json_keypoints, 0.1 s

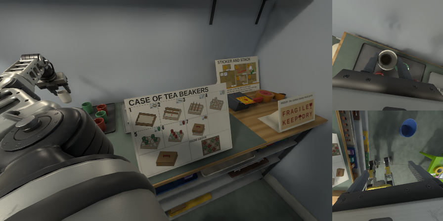R 358 -185 348, 0 0 -100, 0 -100 0, 110. L 8 889 162, 9 49 -87, 98 -19 0, 50. Base. Head 52 36. Camera 94 69 474, 49 63 -59, 79 -61 0
{"right": {"points": [358.0, -185.0, 467.7, 357.9, -120.1, 347.7, 358.0, -250.1, 347.8]}, "left": {"points": [-2.9, 830.3, 266.1, 42.4, 882.5, 162.0, -26.2, 895.8, 162.2]}, "base": [0.0, 0.0, 0.000], "head": [0.909, 0.636]}

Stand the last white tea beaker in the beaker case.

{"right": {"points": [358.0, -185.2, 467.8, 358.0, -120.2, 347.8, 358.0, -250.2, 347.8]}, "left": {"points": [3.1, 825.4, 266.1, 55.6, 869.5, 162.1, -6.9, 893.5, 162.3]}, "base": [-0.1, 0.0, 0.000]}
